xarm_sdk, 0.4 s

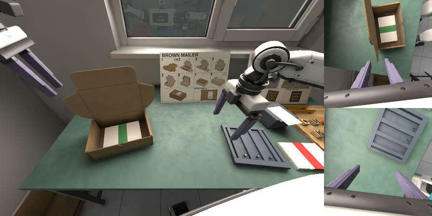R 346 -343 850, 1 1 -100, -99 12 -1, 118. L 557 249 991, 2 -17 -98, -100 -1 -2, 45. Base. Head -16 44. Camera 149 -22 1205, 69 -20 -69, -27 -96 0
right.set_servo_cartesian([346.4, -343.2, 850.0, -179.5, 0.6, -97.1])
right.set_gripper_position(784)
left.set_servo_cartesian([557.1, 248.6, 991.3, -179.0, -10.0, -89.6])
left.set_gripper_position(296)
base.move(0.0, 0.0, 0.0)
head.move(-15.9, 44.0)

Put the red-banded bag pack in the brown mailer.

right.set_servo_cartesian([284.5, -454.0, 847.1, -179.7, -0.2, -100.8])
right.set_gripper_position(804)
left.set_servo_cartesian([556.7, 248.5, 991.4, -179.0, -10.0, -89.6])
base.move(0.0, 0.1, 0.0)
head.move(-15.7, 44.0)
